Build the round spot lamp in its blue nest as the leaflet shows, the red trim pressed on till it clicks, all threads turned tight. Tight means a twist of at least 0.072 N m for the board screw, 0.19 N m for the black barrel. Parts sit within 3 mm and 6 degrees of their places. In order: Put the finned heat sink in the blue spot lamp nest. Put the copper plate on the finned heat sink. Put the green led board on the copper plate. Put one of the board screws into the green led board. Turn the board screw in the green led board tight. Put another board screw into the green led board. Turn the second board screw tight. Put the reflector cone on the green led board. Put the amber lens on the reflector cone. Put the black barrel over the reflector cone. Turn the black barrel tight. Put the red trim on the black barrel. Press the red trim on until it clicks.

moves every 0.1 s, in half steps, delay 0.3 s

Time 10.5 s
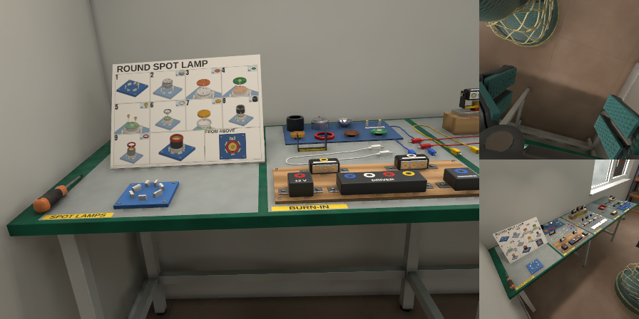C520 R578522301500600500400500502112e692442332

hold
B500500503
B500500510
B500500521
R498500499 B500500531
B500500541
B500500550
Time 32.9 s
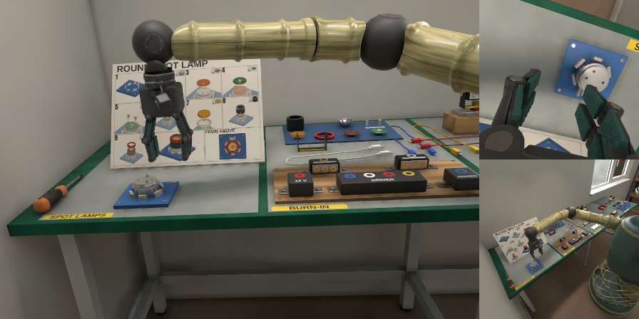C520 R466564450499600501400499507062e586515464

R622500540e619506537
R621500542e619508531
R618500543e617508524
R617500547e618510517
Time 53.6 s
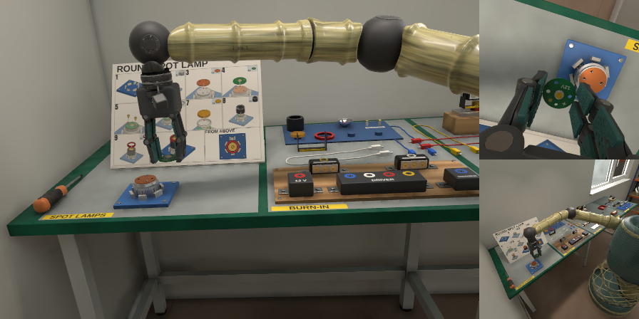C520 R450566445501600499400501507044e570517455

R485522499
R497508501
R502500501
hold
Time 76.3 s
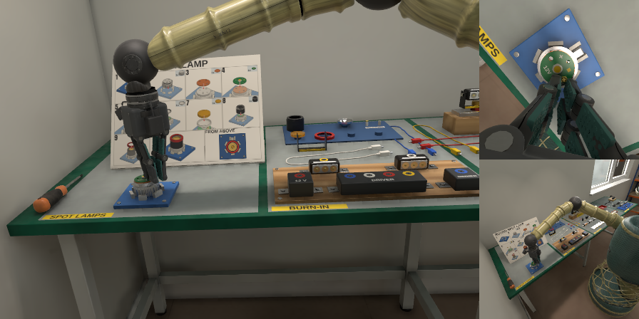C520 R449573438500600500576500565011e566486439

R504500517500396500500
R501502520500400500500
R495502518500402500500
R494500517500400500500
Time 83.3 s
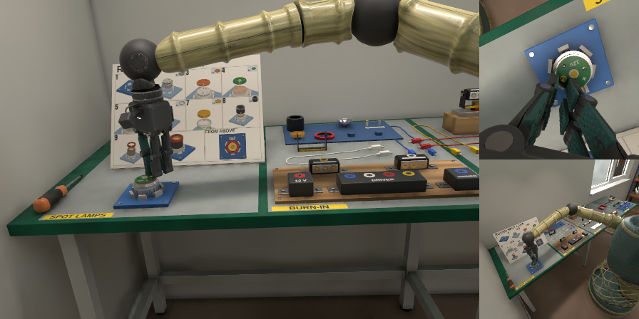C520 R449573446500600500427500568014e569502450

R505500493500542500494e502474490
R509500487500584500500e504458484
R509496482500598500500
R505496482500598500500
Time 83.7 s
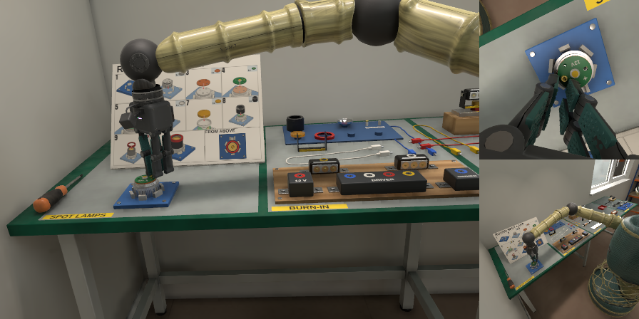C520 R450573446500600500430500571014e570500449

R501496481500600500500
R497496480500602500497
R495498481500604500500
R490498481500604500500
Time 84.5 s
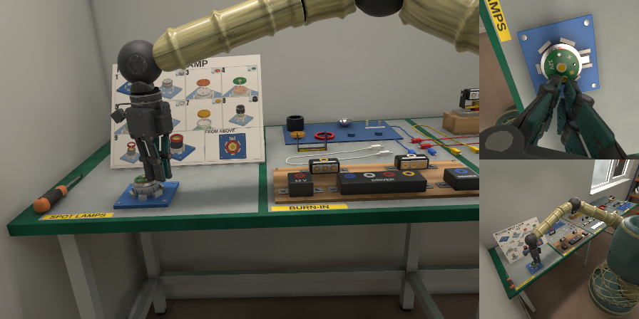C520 R449573438500600500567500574008e566486439

R507502516500396500500
R502500516500396500500
R499500519500398500500
R497502520500400500500
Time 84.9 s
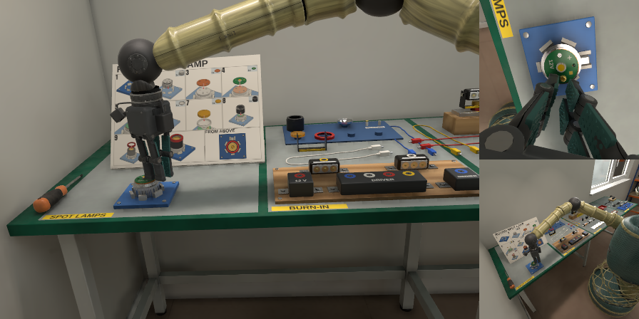C520 R451573441500600500520500598014e569491444

R493502519500402500500
R492500514500414500494
R499500502500484500500
R508500490500560500500e503474493
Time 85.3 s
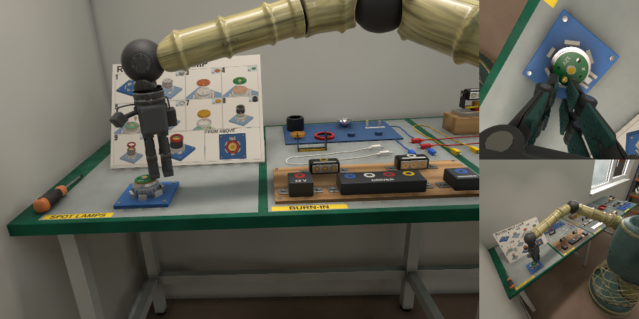C520 R450573444500600500454500589014e570499448

R508498484500594500500
R505498481500600500500
R503498482500600500497
R499498480500602500500
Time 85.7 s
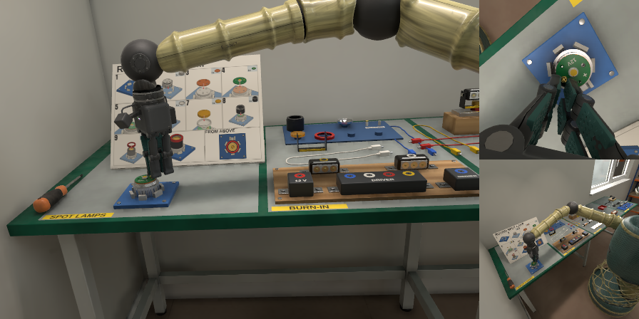C520 R451573444500600500459500591008e570496447

R495498481500604500500
R490498481500604500500
R489498485500590500506
R499498497500516500500e495490492
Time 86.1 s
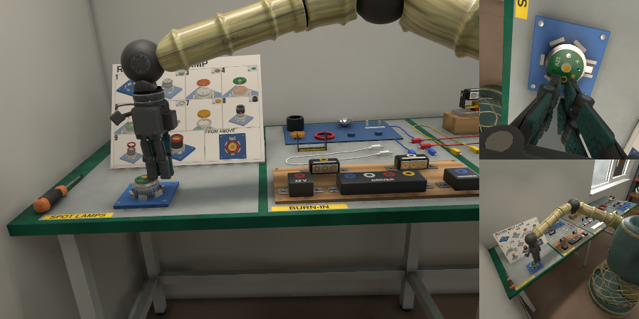C520 R451573440500600500534500594008e569489443

R509498510500438500500
R511500517500402500500
R506500517500396500500
R502500516500398500500
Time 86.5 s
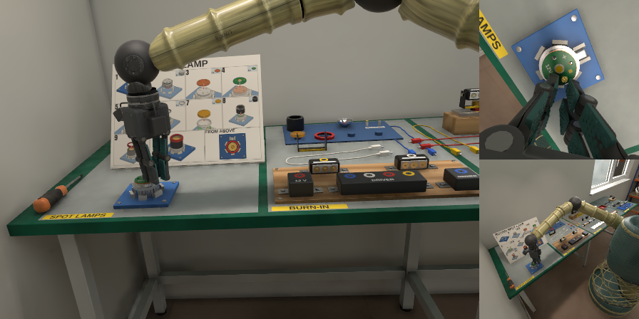C520 R450573439500600500556500583014e568487441

R500500517500398500500
R495502518500400500500
R493500519500402500500
R494500515500414500494
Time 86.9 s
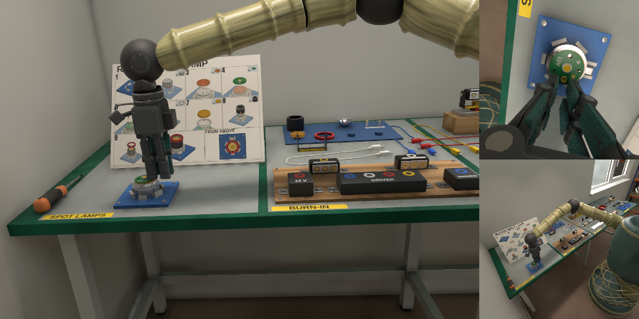C520 R451573442500600500491500600014e570495447

R499500502500484500500e498500499
R506500490500560500500
R506498483500594500497
R505498481500600500500
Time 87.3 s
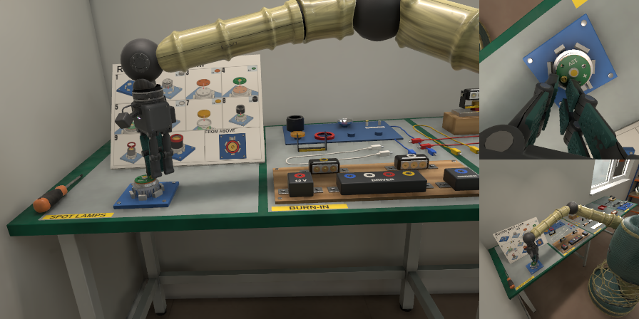C520 R450573446500600500434500575010e570500449

R503498482500602500500
R497498480500602500500e491462473
R494498483500602500500
R489498483500604500500
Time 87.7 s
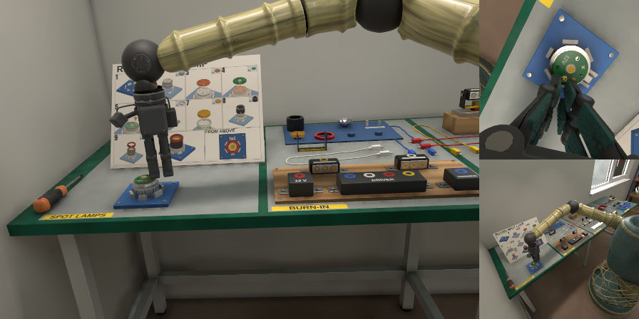C520 R451573442500600500496500600008e570493446

R490498488500590500506
R497498497500516500500
R507498509499438502500
R512500518499402502500
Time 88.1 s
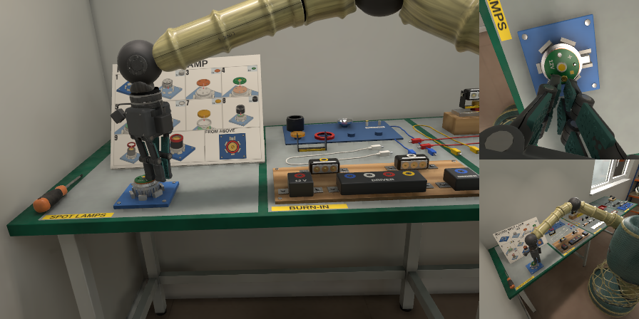C520 R450573438500600500567500574008e566486439

R508500518500396500500e511528526
R502500516500398500500e503530520
R498500516500398500500e504532519
R497502518500400500500
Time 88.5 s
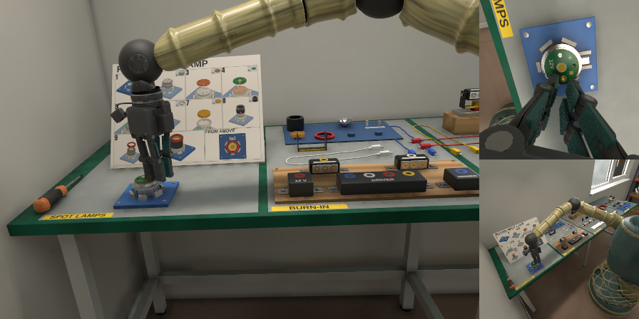C520 R451573441500600500520500598014e569491445

R493502519500402500500
R492502514500414500494
R499500504500484500500
R508500490500560500500
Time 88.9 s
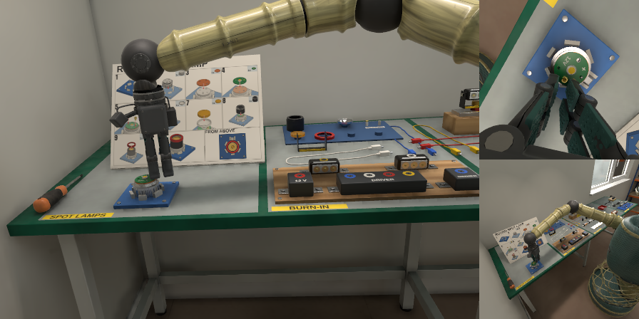C520 R450573444500600500454500589014e570499448

R509498482502594501500
R505498481500600500500
R501496481500600500497e494460476
R497496480500602500500
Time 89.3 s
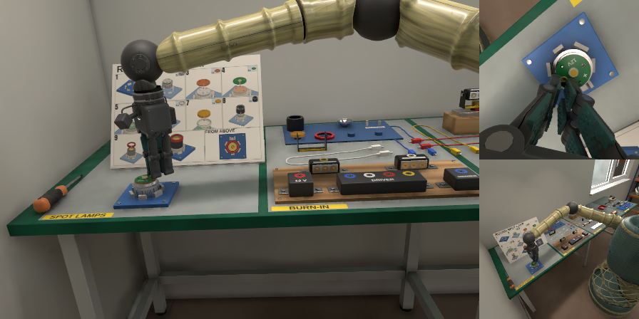C520 R451574444500600500468500595008e570497448

R495496481500604500500
R492498482500604500500
R489498485500598500500
R491496490500560500500
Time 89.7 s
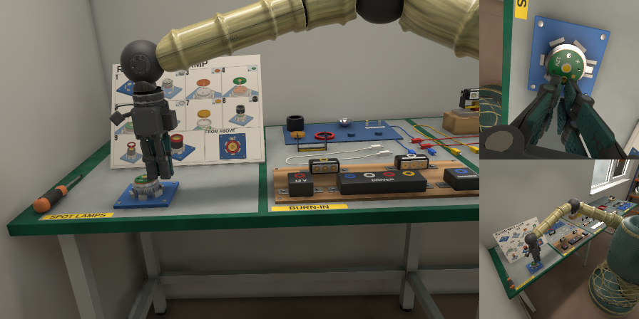C520 R451574440500600500535500594008e568489443

hold
R501498503499502502500
hold
hold
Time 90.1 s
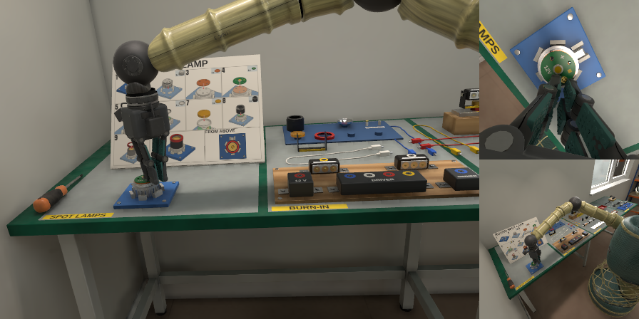C520 R449573437501600500579500561008e566486438

R505498504500456500506
R511498511502412501500
R512498518500396500500e517524528
R507498516500396500500
